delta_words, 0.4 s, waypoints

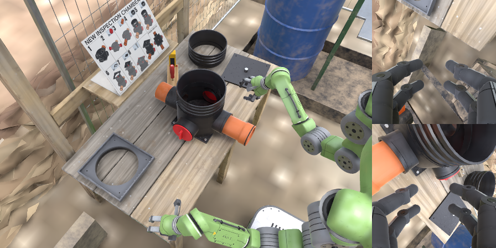R 307 1153 968, -39 82 41, -35 -55 76, 46, tips 18 -31 146, 18 31 147, -18 31 147, -18 -31 147. L -104 1152 294, -55 82 17, 83 56 -5, 33, tips 18 24 146, 18 -25 147, -18 -24 146, -18 24 147. Base. Camera 1474, 0 83 55, 100 0 0

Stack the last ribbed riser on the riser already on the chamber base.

R right 0 tipaway 0t500500500i500500500m500500500r500500500 L right 0t500500500i500500500m500500500r500499500 B516410524
